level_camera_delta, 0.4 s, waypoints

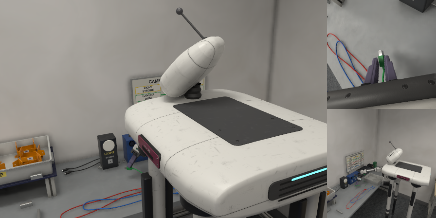R -197 752 1344, -55 82 -16, 20 31 93, 14. Base. Camera 838, -1 32 95, 100 3 0

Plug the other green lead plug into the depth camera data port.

R530493549547529483496 B500500500
